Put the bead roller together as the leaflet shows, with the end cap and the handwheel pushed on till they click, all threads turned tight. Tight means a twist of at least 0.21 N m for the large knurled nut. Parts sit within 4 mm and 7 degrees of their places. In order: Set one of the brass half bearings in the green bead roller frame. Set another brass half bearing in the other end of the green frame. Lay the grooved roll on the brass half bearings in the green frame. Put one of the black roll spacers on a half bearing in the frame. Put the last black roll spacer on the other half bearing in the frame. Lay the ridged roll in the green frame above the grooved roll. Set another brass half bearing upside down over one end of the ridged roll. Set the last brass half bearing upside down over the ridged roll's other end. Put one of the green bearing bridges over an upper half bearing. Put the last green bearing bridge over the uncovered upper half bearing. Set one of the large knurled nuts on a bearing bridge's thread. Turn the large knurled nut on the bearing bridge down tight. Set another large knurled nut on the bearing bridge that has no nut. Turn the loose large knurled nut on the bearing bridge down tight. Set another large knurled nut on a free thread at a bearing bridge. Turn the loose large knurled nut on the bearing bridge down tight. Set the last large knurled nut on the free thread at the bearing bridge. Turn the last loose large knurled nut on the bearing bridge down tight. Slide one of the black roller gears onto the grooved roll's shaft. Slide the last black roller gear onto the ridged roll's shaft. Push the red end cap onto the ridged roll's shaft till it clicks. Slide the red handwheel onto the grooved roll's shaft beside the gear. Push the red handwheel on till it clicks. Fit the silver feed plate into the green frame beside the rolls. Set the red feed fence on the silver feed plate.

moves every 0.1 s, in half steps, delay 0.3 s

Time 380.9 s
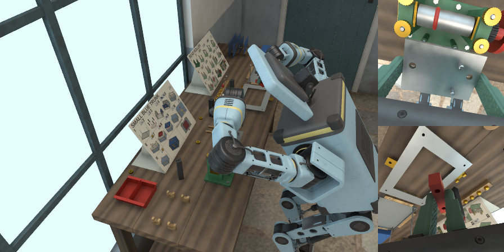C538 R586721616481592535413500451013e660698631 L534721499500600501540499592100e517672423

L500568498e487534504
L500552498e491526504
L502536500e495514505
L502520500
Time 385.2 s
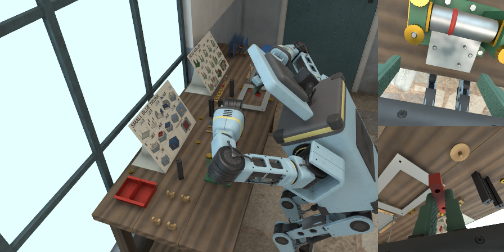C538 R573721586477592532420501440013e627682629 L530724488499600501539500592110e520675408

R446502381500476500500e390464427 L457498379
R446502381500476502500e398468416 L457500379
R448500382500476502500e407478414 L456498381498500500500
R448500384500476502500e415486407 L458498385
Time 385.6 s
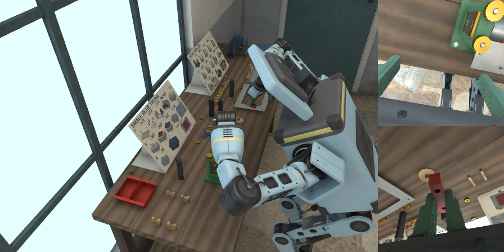C538 R561722560472592527432501427013e601673615 L521722462500600501539499592110e530685383

R446504383500478502500e422492403 L464498403
R446506383500478502500e432494401 L474500427
R448516384500480502500e438502400 L484500458
R449528388500482502500e445512399 L493500484
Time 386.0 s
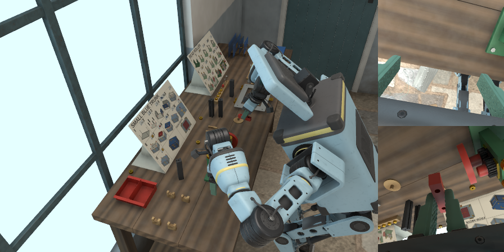C538 R549722535467592522445501416013e582670595 L511722437500600501539499592110e542694369

R456548405502484502500
R468568434502488502500
R481572464500492502500
R492560488
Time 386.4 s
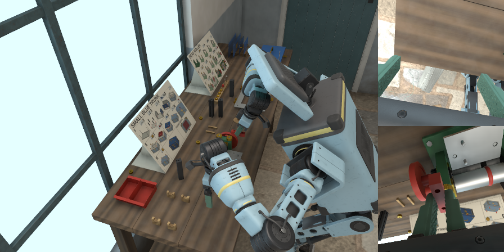C538 R538727510464592518457501410013e570672574 L509722429500600500539500592110e544696367

R498538500
R502518502
hold
hold
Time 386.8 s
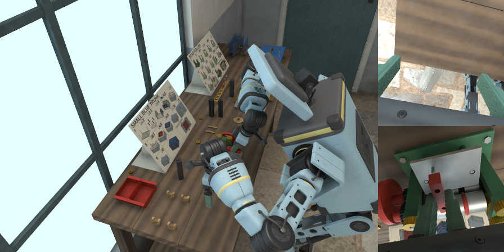C538 R535741503463591517462501408013e566679569 L509722429500600500539500592110e544696367

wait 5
R498500500
hold
hold
hold
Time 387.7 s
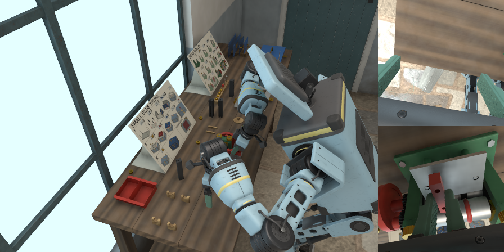C538 R535742503462591517462501408013e566679569 L509722429500600500539500592110e544696367

R500500502
R499500504498500500500
R499502506
R499506504
R500510500
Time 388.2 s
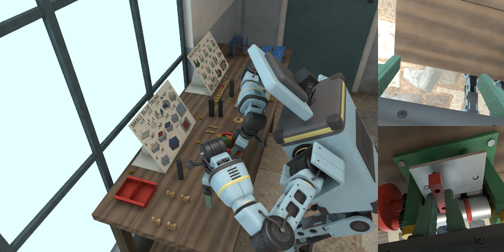C538 R535742503463591516462501408013e566679570 L509722429500600500539500592110e544696367

R498510500
R498508500
R500508500498500502500
R500510500
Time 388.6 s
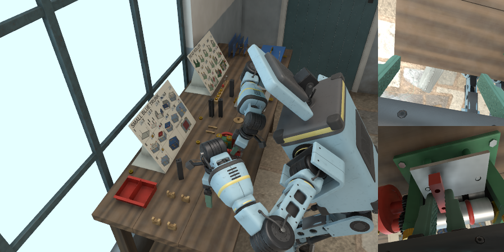C538 R535744503463591516462500408013e565680570 L509722429500600500539500592110e544696367

R500510500
R500508500
hold
hold
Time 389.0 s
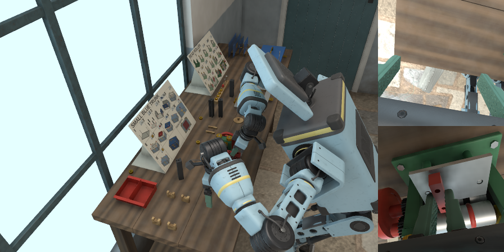C538 R535745504462591515461499408013e565681570 L509722429500600500539500592110e544696367

R500500500
hold
hold
hold
R500500500500500500515
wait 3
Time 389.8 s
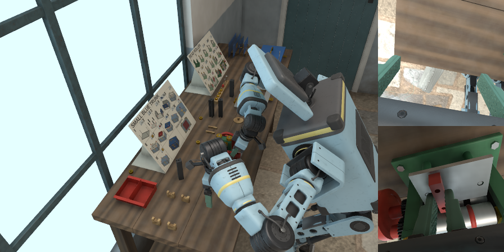C538 R535746504462591515462499408013e565681570 L509722429500600500539500592110e544696367

R500490500
R500462500500500498500
R499432504499502496500
R499406514497502493500
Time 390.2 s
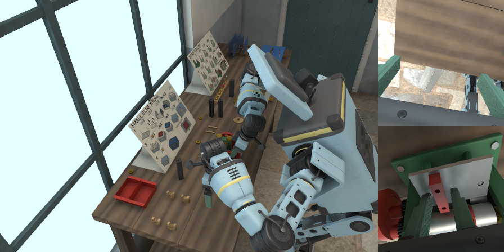C538 R535746504462591515462499408028e565681570 L509722429500600500539500592110e544696367

R497398534496500489500
R491408566495500485500
R485430593493500482500 L500500500
R482450609491500482500
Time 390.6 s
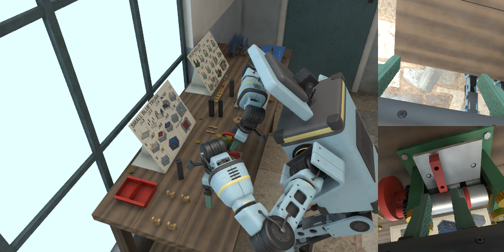C538 R535730506466593514461499408028e569674575 L509722429500600500539500592110e544696367

R482462613491500482500
R481466615494500480500
R481466615494500480500e538506556
R481466616493500482500e536500546
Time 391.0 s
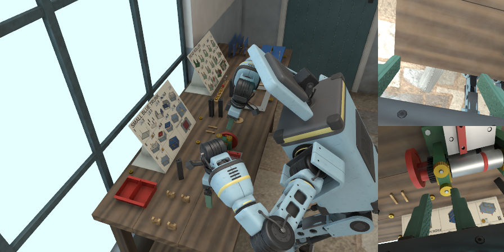C538 R532716523477597509461499408028e575674588 L509722429500600500539500592110e544696367

R481466615495500485500e540486536
R482466611495500485500e532484525
R482466598496500489500e523490517
R487478575497500493500
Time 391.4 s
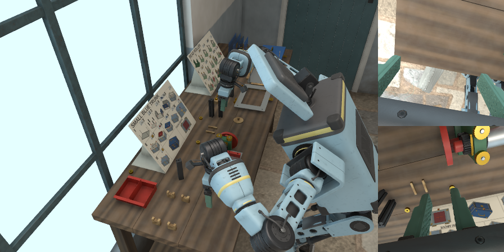C538 R528708551492600503461499408028e585675602 L509722429500600500539500592110e544696367

R491486547
R496494520
R499498504
hold
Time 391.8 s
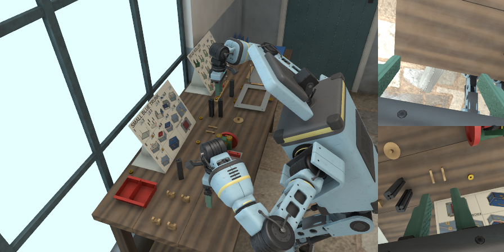C538 R525702570500600499461499408028e589674605 L509722429500600500539500592110e544696367

hold
R500500500500500498500
hold
hold
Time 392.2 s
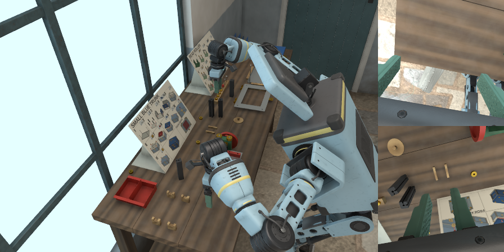C538 R524702572499600500461499408028e589673605 L509722429500600500539500592110e544696367

hold
hold
hold
hold
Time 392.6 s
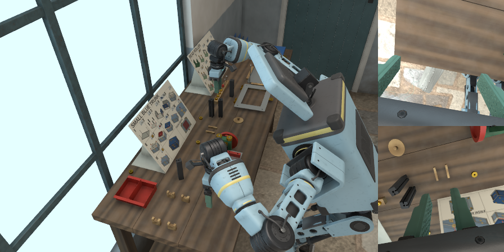C538 R524702572500600500461500408028e588673605 L509722429500600500539500592110e544696367

hold
hold
hold
hold
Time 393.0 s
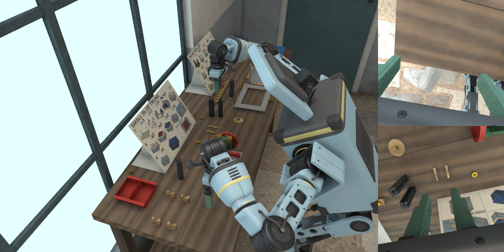C538 R524702572500600500461500408028e588673605 L509722429500600500539500592110e544696367

hold
hold
hold
hold
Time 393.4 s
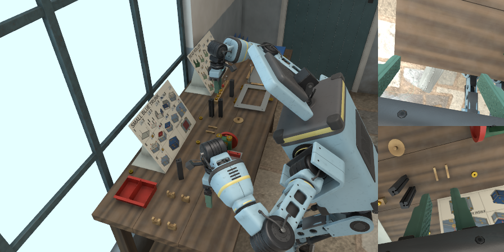C538 R524702572500600500461500408028e588673605 L509722429500600500539500592110e544696367

done
